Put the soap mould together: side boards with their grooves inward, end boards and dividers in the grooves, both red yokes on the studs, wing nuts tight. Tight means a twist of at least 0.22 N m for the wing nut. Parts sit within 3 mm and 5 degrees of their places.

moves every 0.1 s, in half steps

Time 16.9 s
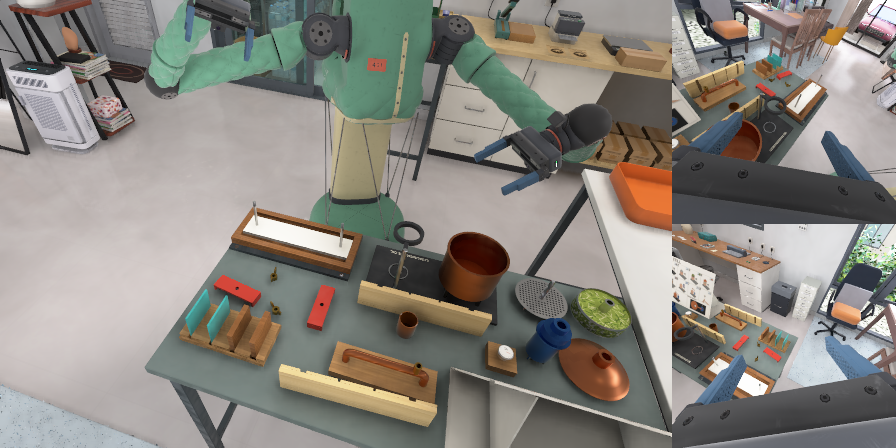C544 R443571454505548412410464476110e366632554 L592617417415550482478497597110e700651518

R501496504 L502498502
R501496504 B502501499
B506504496
B512508492
B518513488
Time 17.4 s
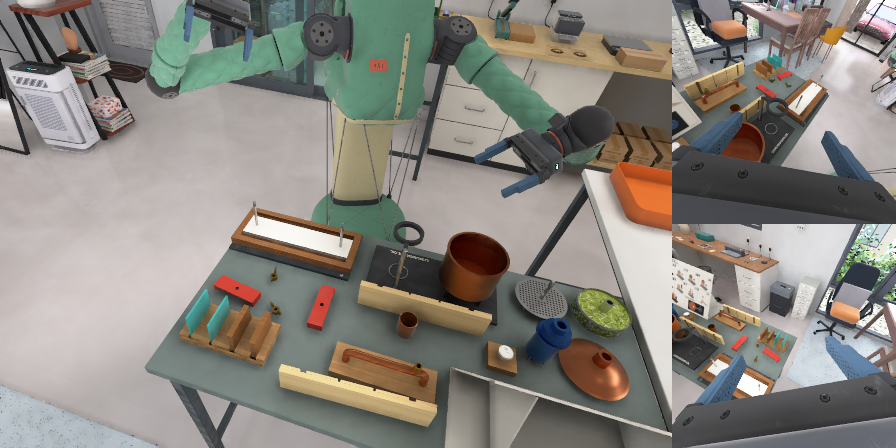C544 R442571453503548412409464477110e367631554 L591617414415550484479497598110e701651514

B524517485
B529519482
B532521480
B534523479
B536525477
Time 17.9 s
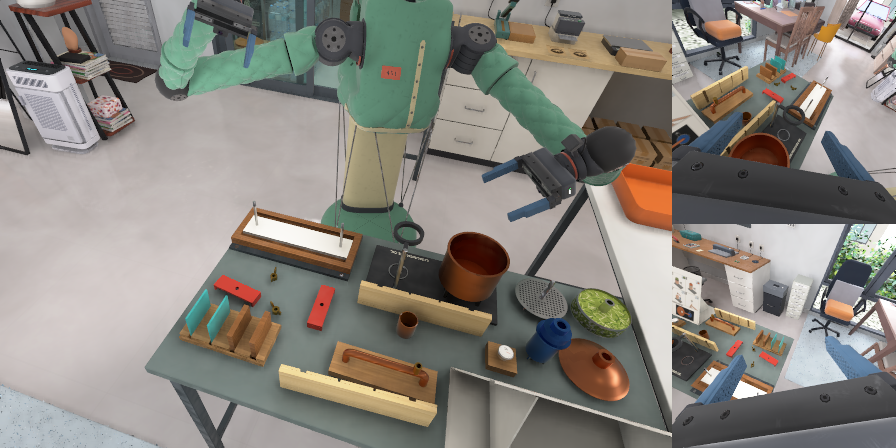C544 R444571446498548412408464483110e376632553 L590617398414550489485496599110e706651490

B538525476
B537524477
B536524478
B532522480
B529520482
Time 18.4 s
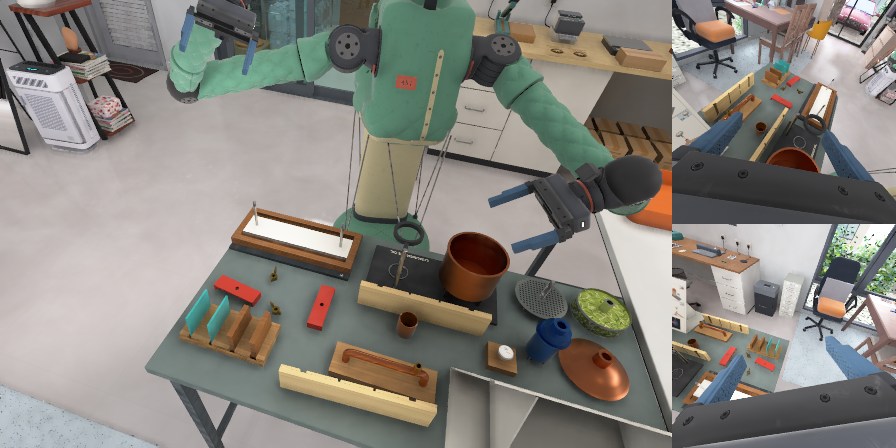C544 R444571437489548413407464492110e385632550 L585617375414550497495496600110e709651459

B525517484
B520513487
B514509491
B508505495
hold
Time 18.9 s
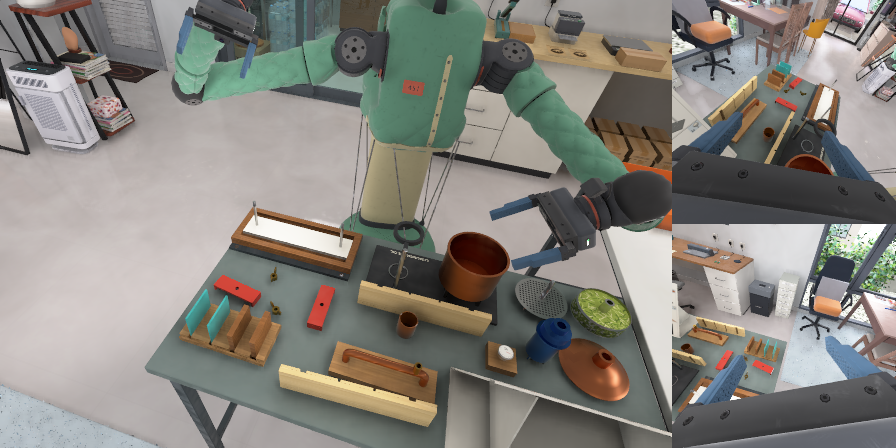C544 R444571434486548413407464495110e390632548 L583617367413550500498497600110e709651444

hold
hold
hold
hold
Re496490510
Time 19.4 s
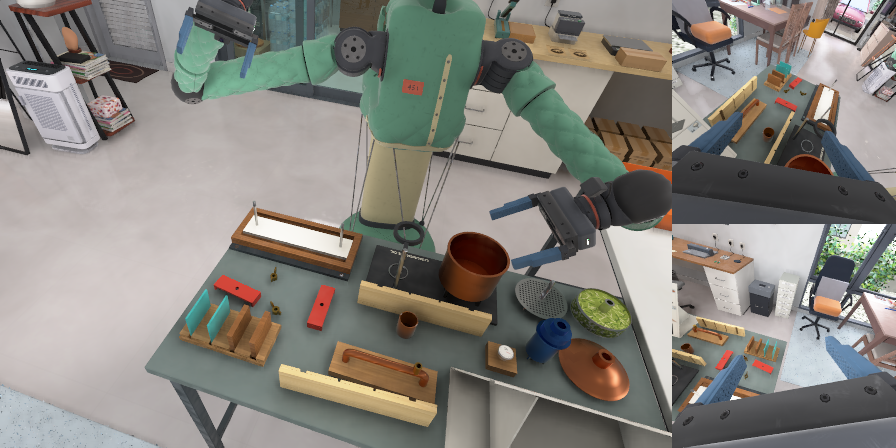C544 R444571434486548413407464495110e390632548 L583617367413550500498497600110e709651444

R501496504e491474527
Re490460537
Re489456539
Re492454535
Re492460533
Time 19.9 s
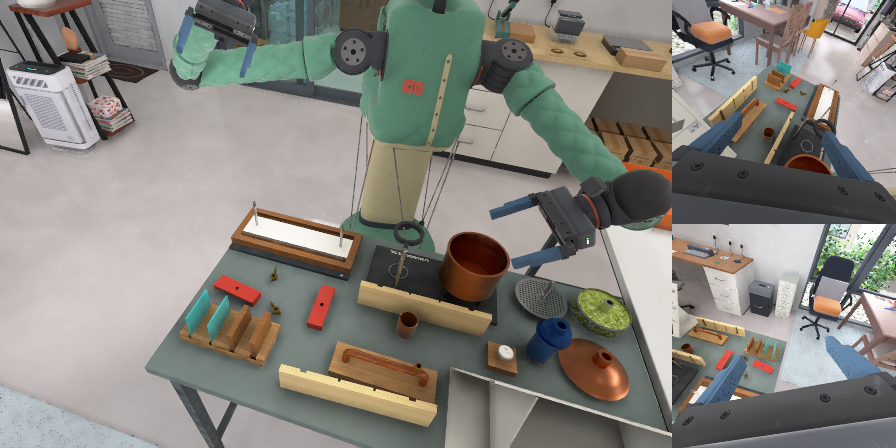C544 R444571434486548413407464495110e388624556 L583617367413550500498497600110e709651444

Re495460528
Re496462526
Re496464524
Re496468522
Re497472518
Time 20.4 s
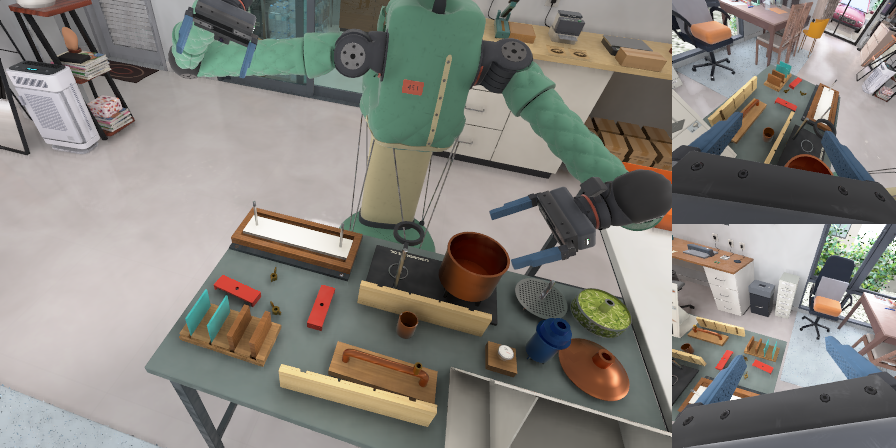C544 R444571434486548413407464495110e387617563 L583617367413550500498497600110e709651444

Re497474516
Re497474516
hold
Re498478512
hold
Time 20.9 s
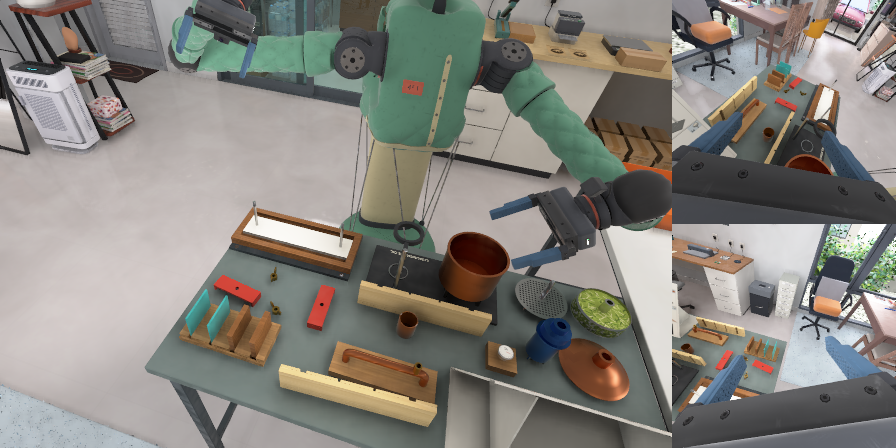C544 R444571434486548413407464495110e387613566 L583617367413550500498497600110e709651443

Re498478510
hold
Re499480508
L502496502
Re499482506
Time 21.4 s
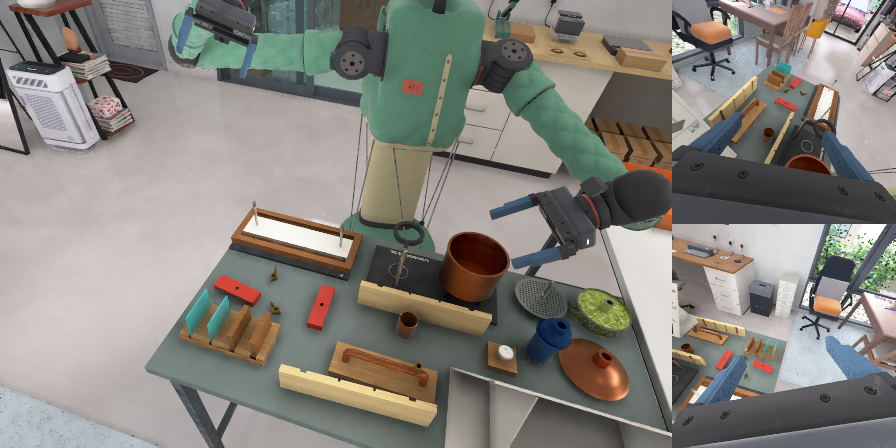C544 R444571434486548413407464495110e387610568 L583617367413550500498497600110e709651443

hold
hold
Re500482502
hold
hold
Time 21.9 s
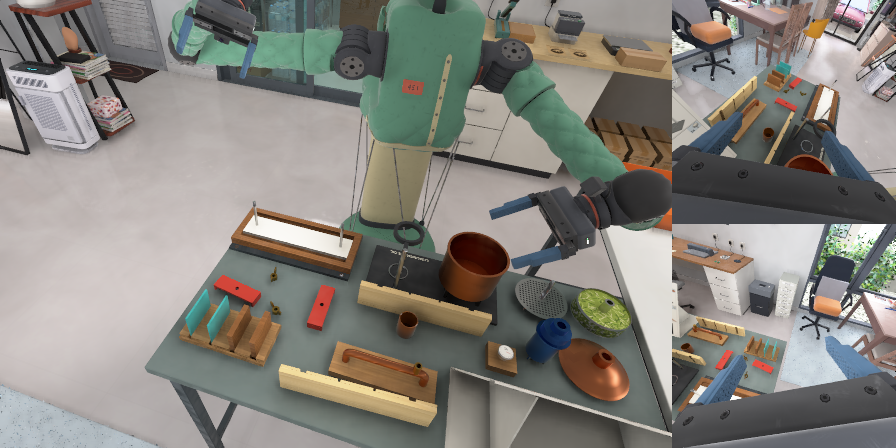C544 R444571434486548413407464495110e387608569 L583617367413550500498497600110e709651443

Re500484502
hold
hold
hold
Re500484502 Le493502493
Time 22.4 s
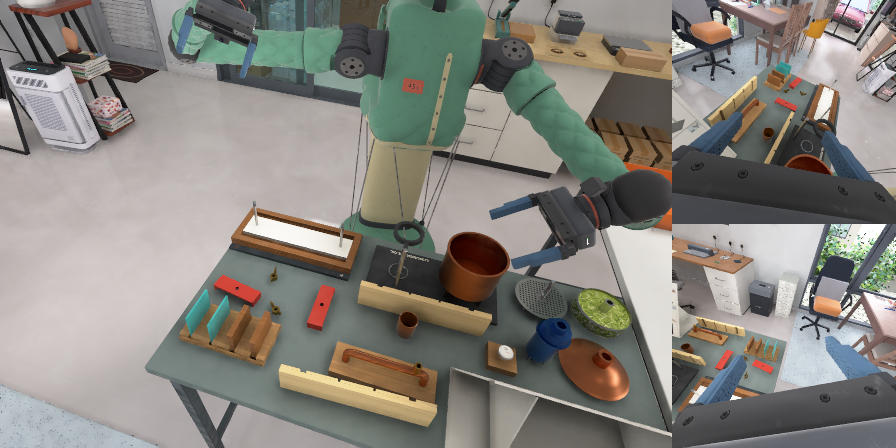C544 R444571434486548413407464495110e387607570 L583617367413550500498497600110e709651444

hold
hold
hold
Re500486500 Le492502497
hold
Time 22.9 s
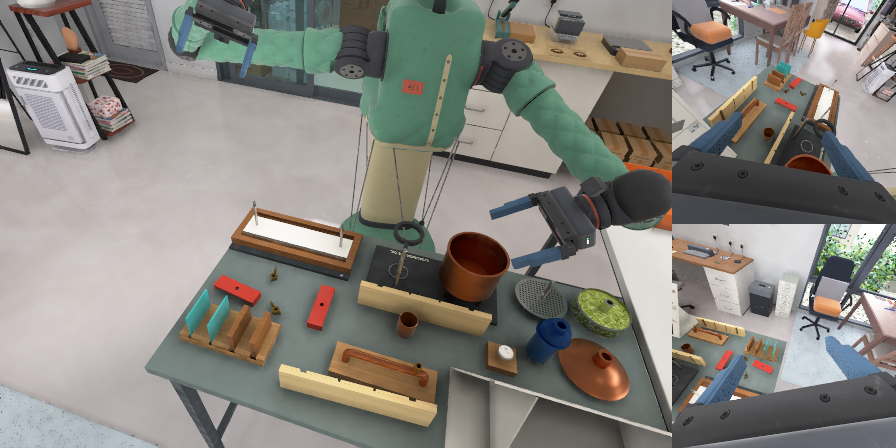C544 R444571434486548413407464495110e387605571 L583617367413550500498497600110e710651443

hold
hold
Re500488500 Le492504497
hold
hold
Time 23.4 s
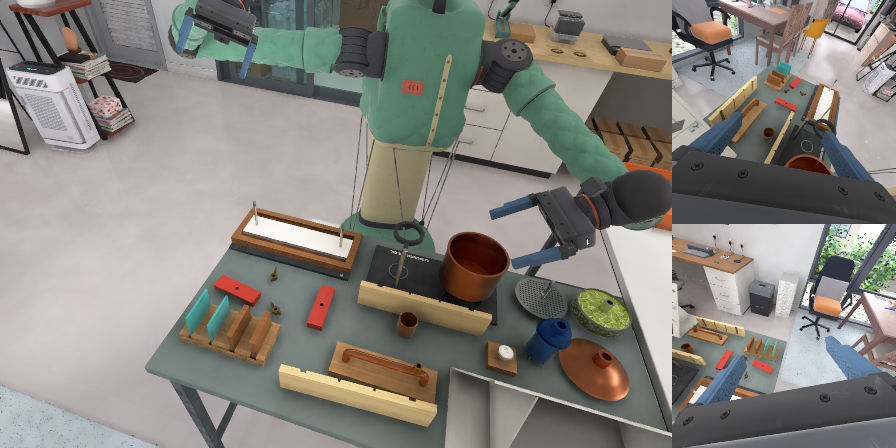C544 R444571434486548413407464495110e387604573 L583617367413550500498497600110e710651444

hold
hold
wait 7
Re500502488 Le492504497
hold
hold
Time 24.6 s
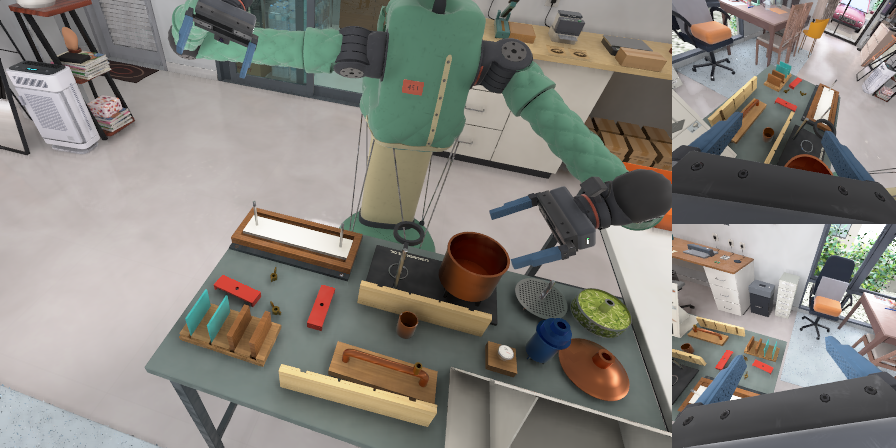C544 R444571434486548413407464495110e387605572 L583617367413550500498497600110e710651443

hold
Re500502488 Le492502497
hold
hold
hold
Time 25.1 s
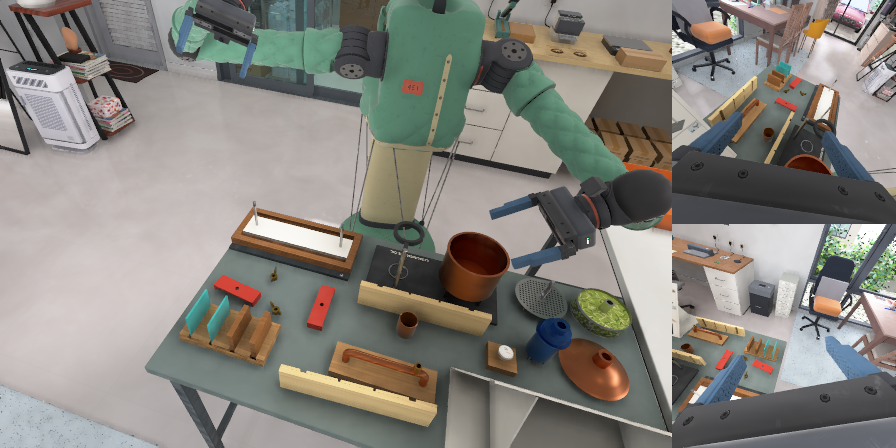C544 R444571434486548413407464495110e387606571 L583617367413550500498497600110e709651444

Re500502490 Le492504497
hold
hold
Re500500490 Le492502497
hold
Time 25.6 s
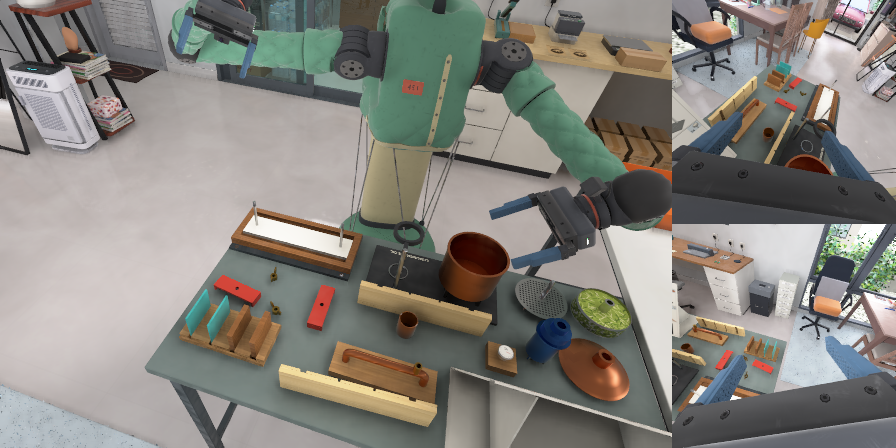C544 R444571434486548413407464495110e387607570 L583617367413550500498497600110e709651443

hold
Re500500490 Le492504497
hold
hold
Re500500490 Le492502497
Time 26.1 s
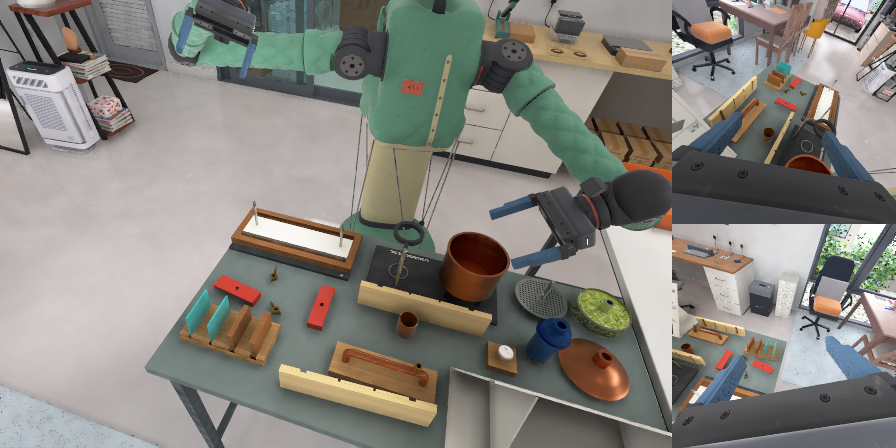C544 R444571434486548413407464495110e387609569 L583617367413550500498497600110e709651443

R504496503
Re499500492
Re500504488
hold
Re499502492
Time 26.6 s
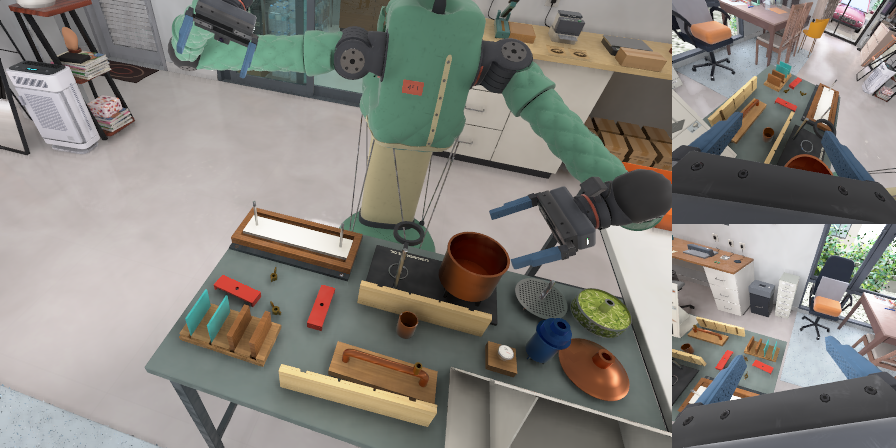C544 R444571434486548413407464495110e387612566 L583617367413550500498497600110e709651443

hold
Re500504490
hold
Re499504492
Re500508488
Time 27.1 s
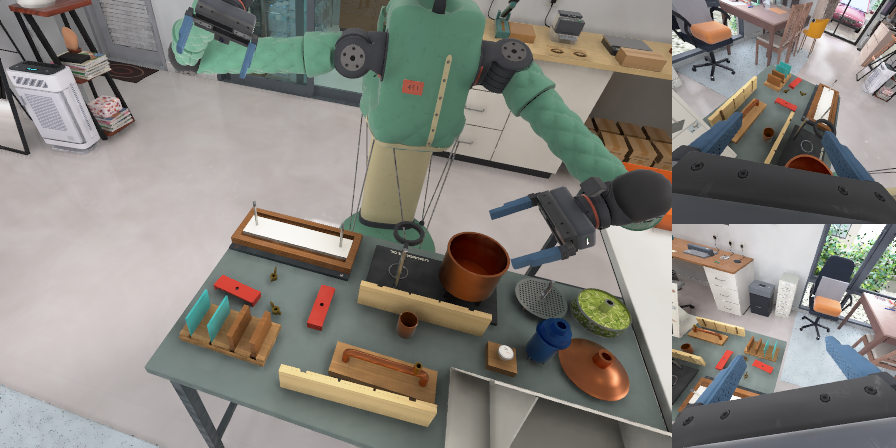C544 R444571434486548413407464495110e387615564 L583617367413550500498497600110e709651443

Re501510484
Re501510484
Re501514484
Re503512480
Re504516476
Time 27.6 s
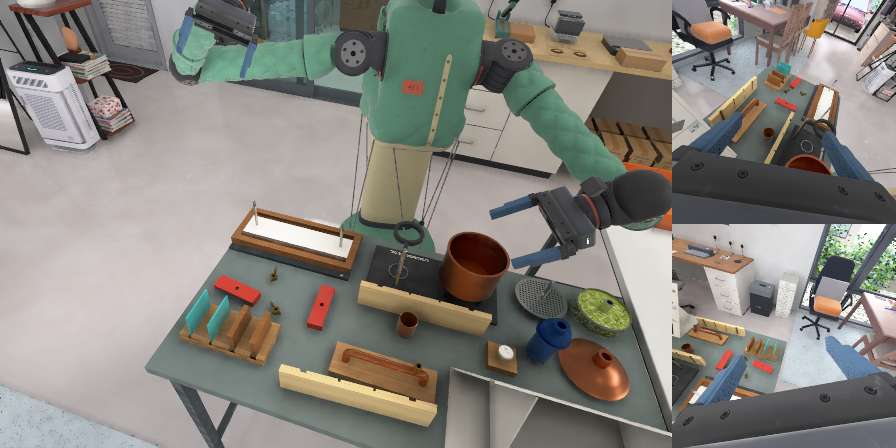C544 R444571434486548413407464495110e388621558 L583617367413550500498497600110e709651443

Re504522474
Re505528472
Re508530467
R502498502500500500460e511532461
R512508488502496498460e507514469
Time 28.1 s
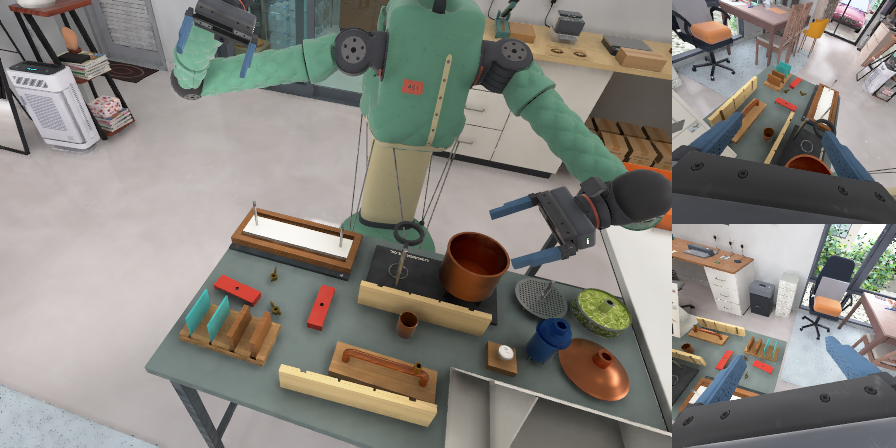C544 R444571434486548413407464495110e390630550 L583617367413550500498497600110e709651444

R528526466506490499460e501490480
R543540449509484497460e500484478
R552550436511480496462e502488466
R555558428513478496500e510506443
R555558426513478496500
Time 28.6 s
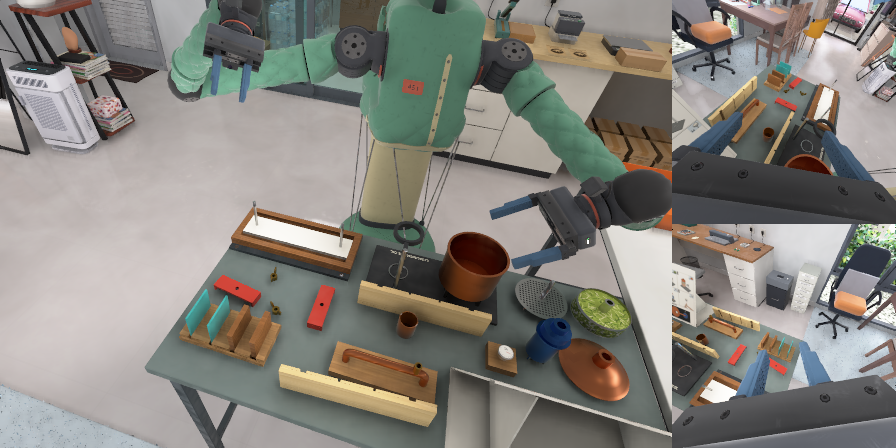C544 R455583419500556417408468478042e390628542 L583617367413550500498497600110e709651444

R557560427513476496500
R559560427515476496500
R557556429514478498500
R557556429512478500500
R559556429512478500500
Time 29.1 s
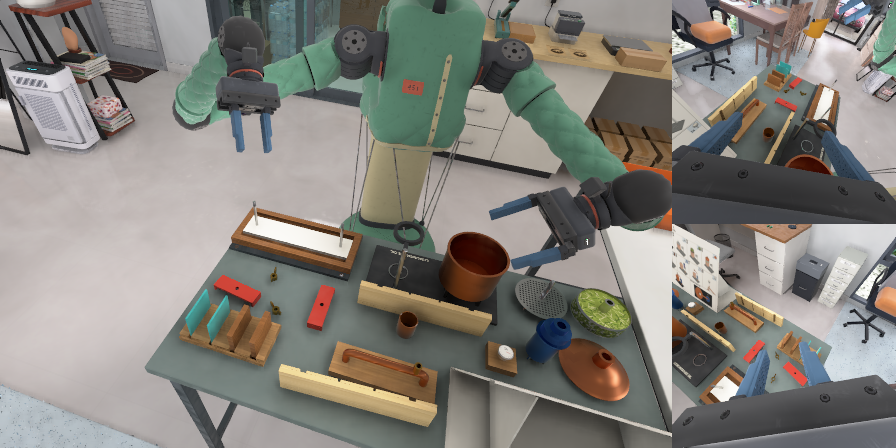C544 R469600398518566427414475455042e399640518 L583617367414550500498497600110e709651444

R557558429514478500500
R555556430514478500500
R555558428514478500500
R553556430514478502500
R553558430513478504500
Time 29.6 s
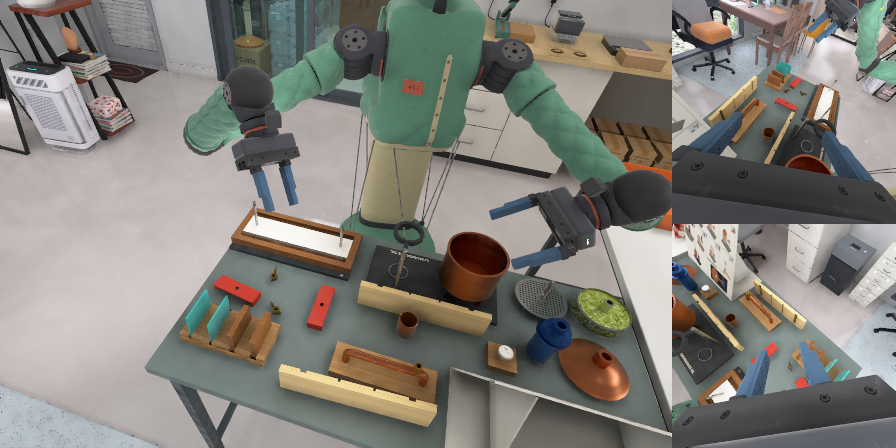C544 R482615380531575441424481437042e412648496 L583617367414550500498497600110e709651444

R553554430511478504500
R555556430511478504500e566522422
R553556430513480504500e570518421
R553558430513480506500
R553554430511478506500
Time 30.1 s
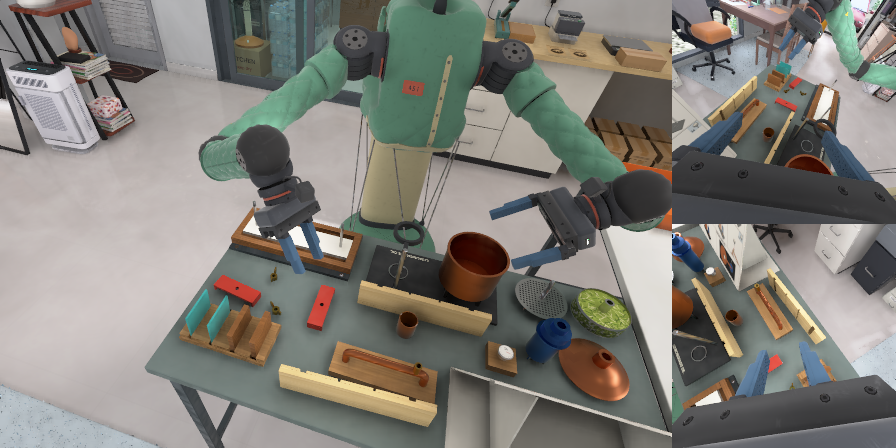C544 R497634358539583460442489420042e428652477 L583617367413550500498497600110e709651443

R551556430511478506500
R551554430511478508500
R550556431510480510500
R548556431510480510500
R549556429509478510500
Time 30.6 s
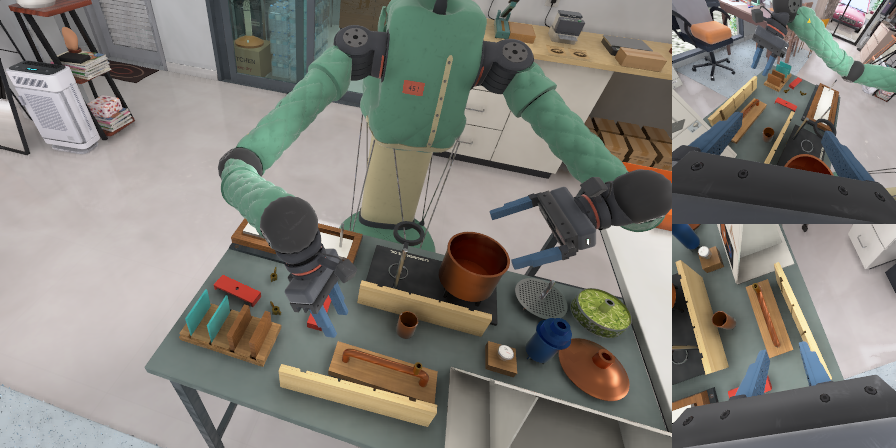C544 R510649340539589477458495409042e446649459 L583617367413550500498497600110e710651444

R547554429509478510500
R546556431509480510500
R496500501500500500500
hold
R500500498
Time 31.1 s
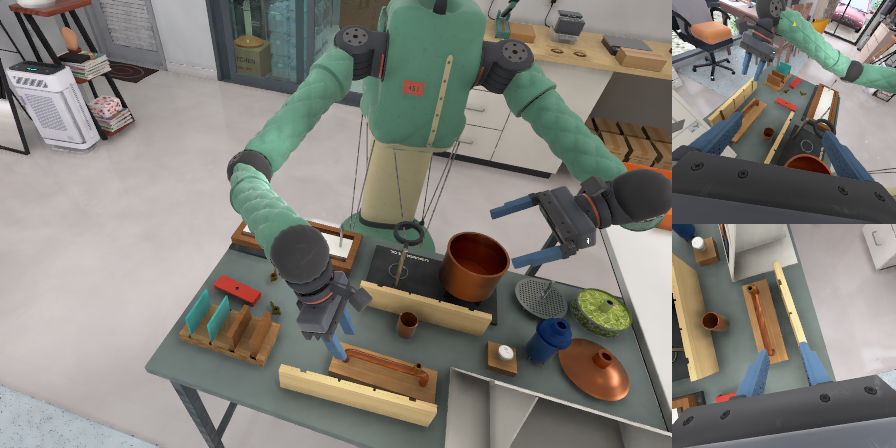C544 R514654333538591483466497406042e452647454 L583617367413550500498497600110e710651444

hold
hold
R502496502
Re503486492
Re497478493
hold
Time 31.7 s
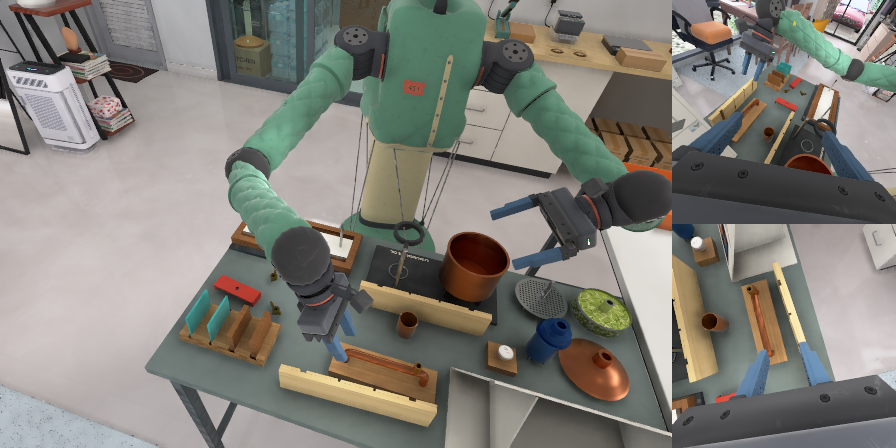C544 R514655332538591483466497406042e450644454 L583617367413550500498497600110e710651444

hold
hold
hold
R500498502
Re510494491
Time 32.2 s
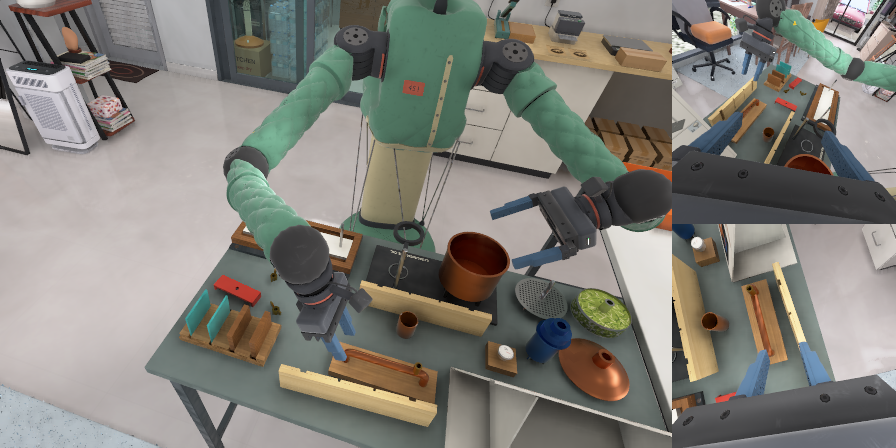C544 R514655332538591483466497406042e450644454 L583617367413550500498497600110e710651444

R502496502e495472493
Re485452493
Re483446495
Re485444495
Re489446494
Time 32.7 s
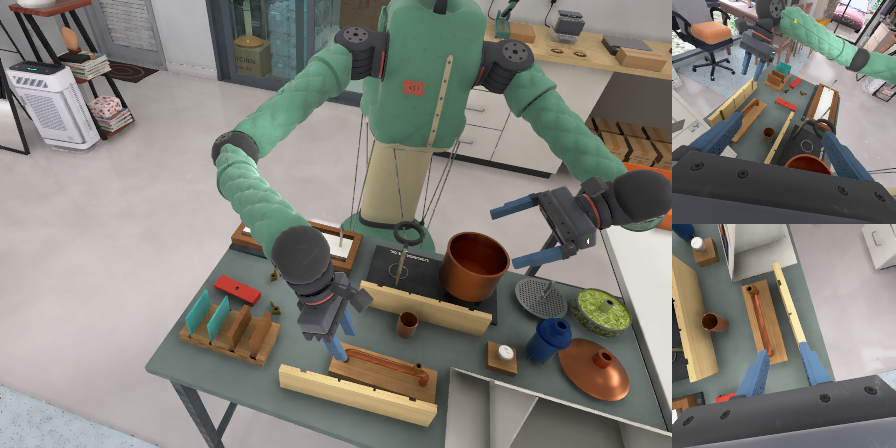C544 R514655332538591483466496406042e443632455 L583617367413550500498497600110e710651444

Re491440492
Re495444493
Re499446492
Re504448489
Re503444492
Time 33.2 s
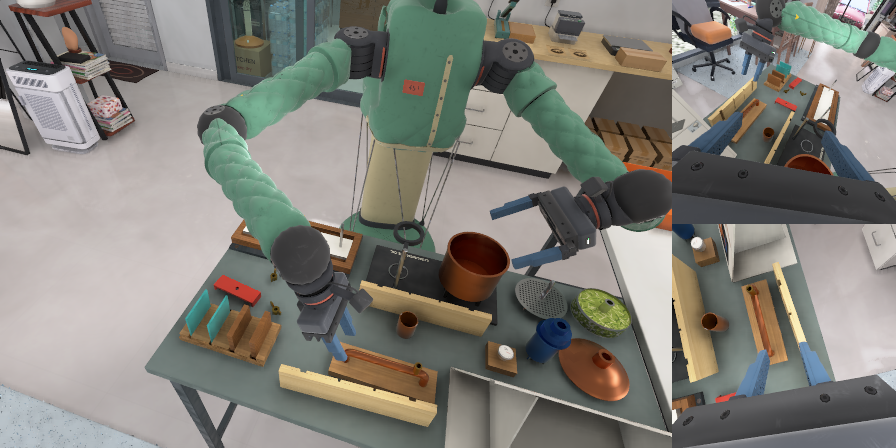C544 R514655332538591483466497406042e438615456 L583617367413550500498497600110e710651444

Re508450491
Re512448488
Re512458488
R500494502
R499496504
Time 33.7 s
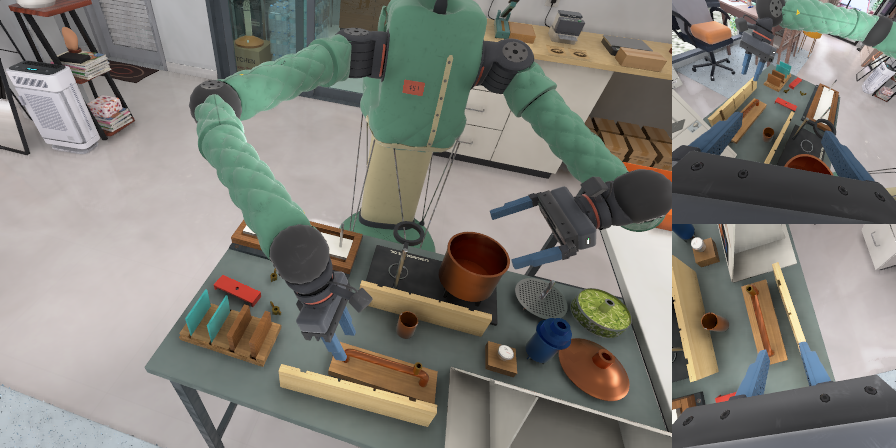C544 R514654332538591483466496406042e436602457 L583617367413550500498497600110e710651444

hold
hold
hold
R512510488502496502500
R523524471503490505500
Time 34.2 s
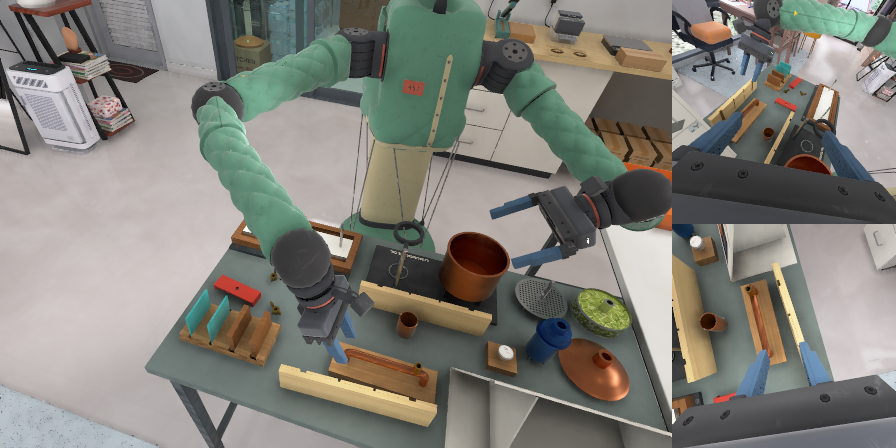C544 R515656330538591485468497405042e438603455 L583617367413550500498497600110e710651444

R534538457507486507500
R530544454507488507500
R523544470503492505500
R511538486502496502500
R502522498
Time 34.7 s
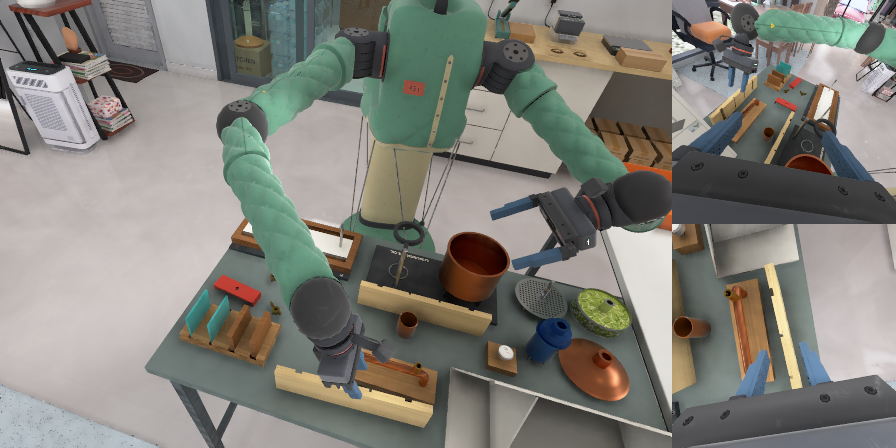C544 R521668322535593492476501403042e453608445 L583617367413550500498497600110e710651444

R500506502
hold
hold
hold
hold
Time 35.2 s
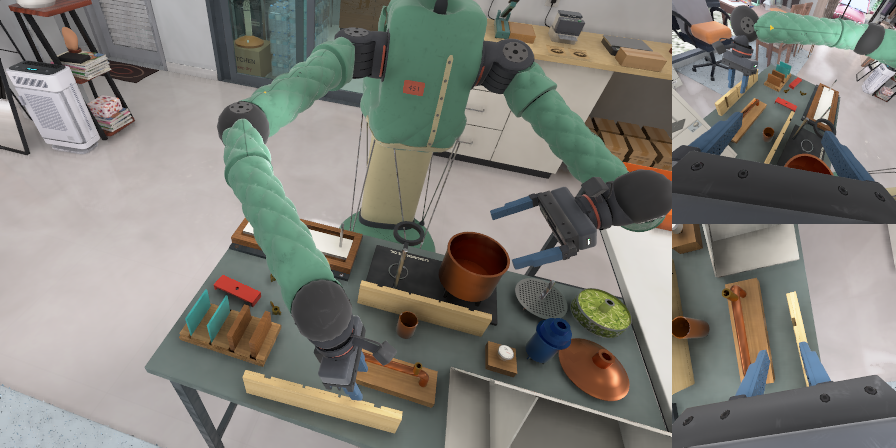C544 R521668322535593492476500403042e454608445 L583617367413550500498497600110e710651444

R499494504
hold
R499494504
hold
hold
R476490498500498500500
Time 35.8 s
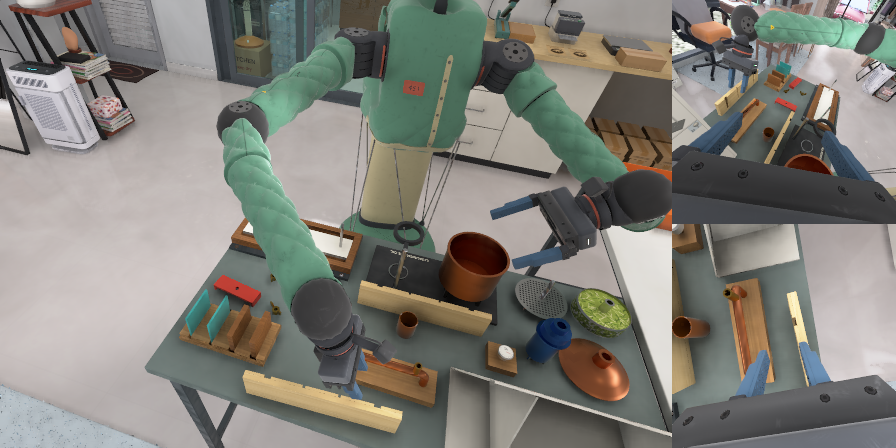C544 R521668322535593492476500403042e454608445 L583617367413550500498497600110e710651444

R453484492
R433480487
R429484488
R447502491
R470520495498498500500
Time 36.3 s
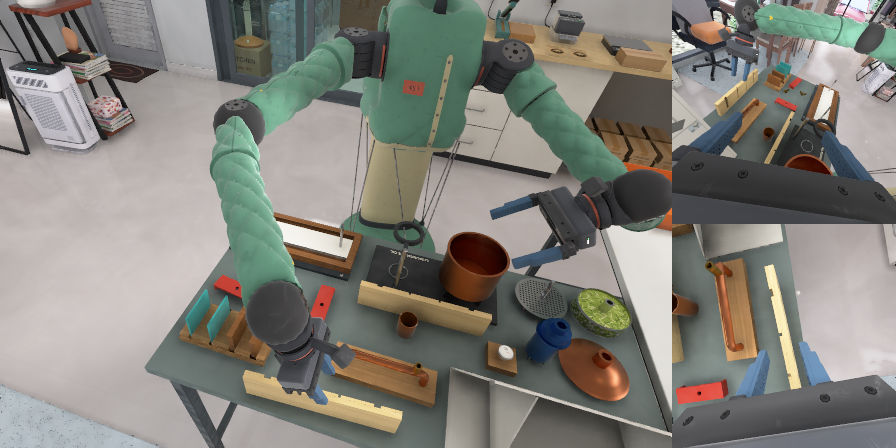C544 R506666319535593492477500403042e452608446 L583617367413550500498497600110e710651444

R492518501
hold
hold
hold
hold
R500498502
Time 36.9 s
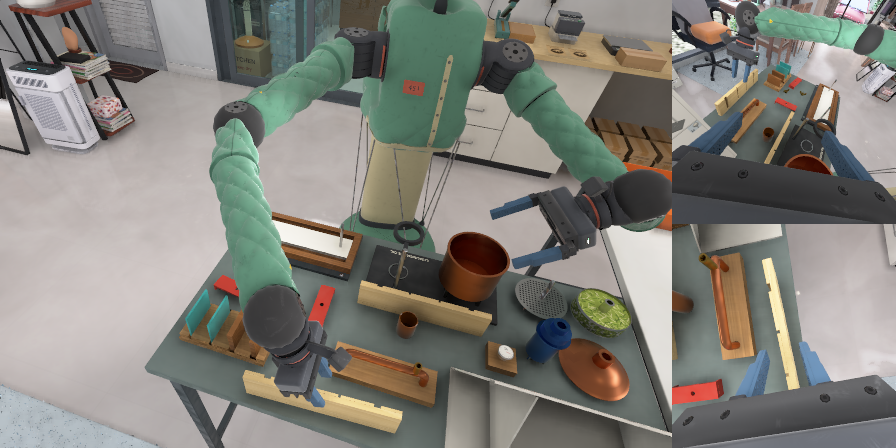C544 R505668318535593492478500403042e451609446 L583617367413550500498497600110e710651444

R500508502
R500524502502502500500
R501536504e531520483
R501536504e529522485
R499532504
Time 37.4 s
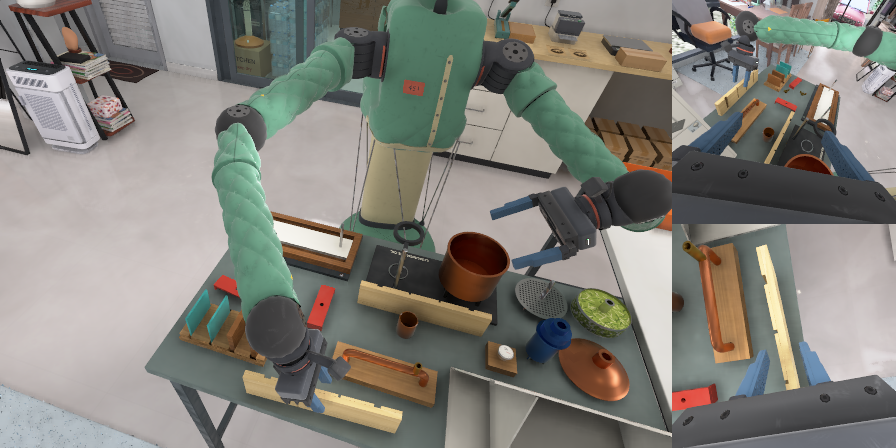C544 R505675318535593492477501403042e452611446 L583617367413550500498497600110e710651444

R500532502
R500522502
hold
R499498504
R499496504500500502460
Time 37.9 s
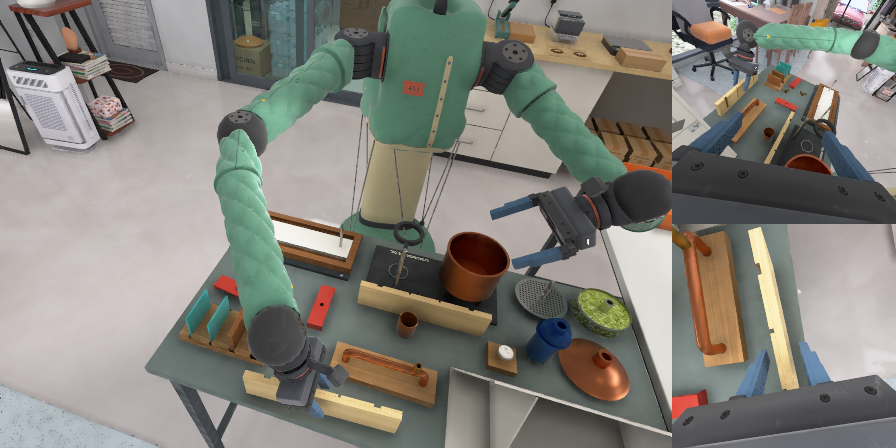C544 R505681318535593492477501403042e453614446 L583617367413550500498497600110e710651444

R500498502500500502460
R500496502498500500460
R500496502498500500468
R500496502500500500500
hold
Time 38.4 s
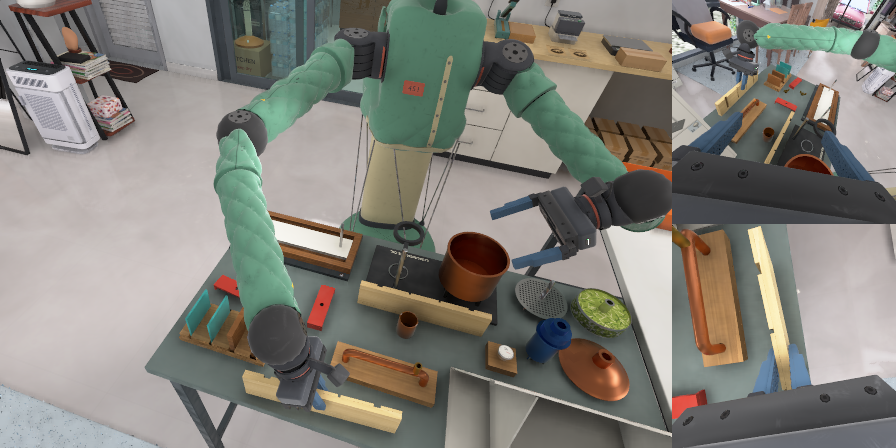C544 R505681318535593492477500403015e453614446 L583617367413550500498497600110e710651444

hold
hold
R499470506
R498442510
R496418522
R493414539
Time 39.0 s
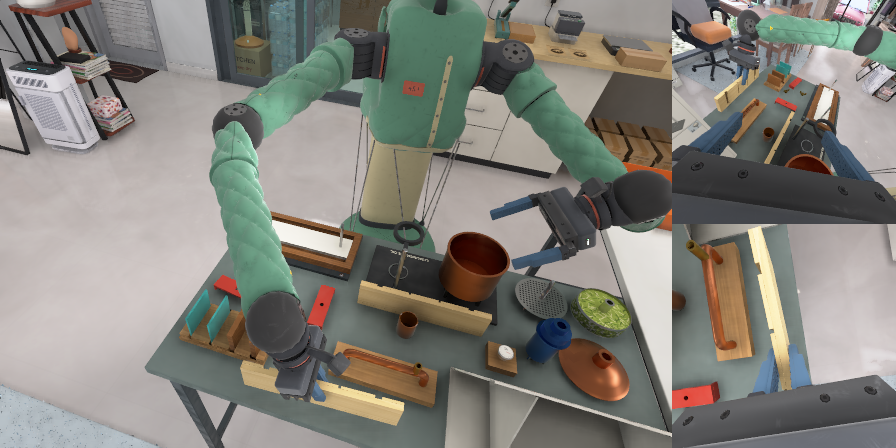C544 R504671320534594492477500403015e449609448 L583617367413550500498497600110e710651444

R485424562500502500500
R480442584
R478466596
R478482604e431496557
R478492606502502498500e435498562
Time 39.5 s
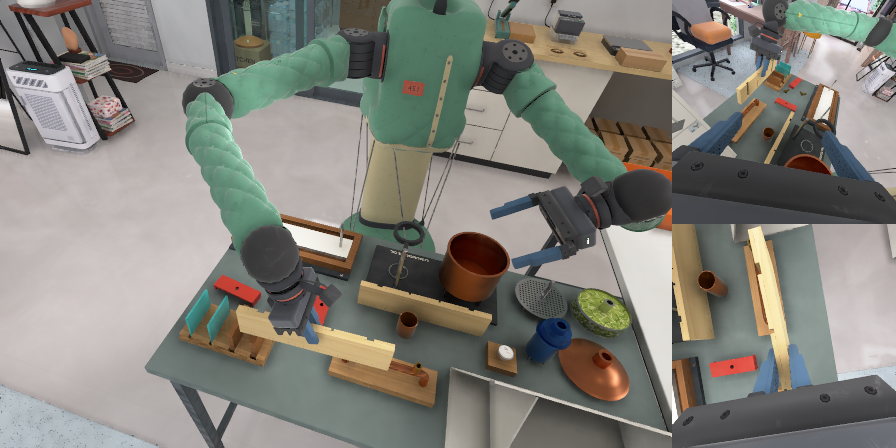C544 R500659339534594491476499403015e428603464 L583617367413550500498497600110e710651444

R478492606e439502563
R478494604e442506565
R478494606500502500500e446504564
R478494608e448504568
R478494606e454504565
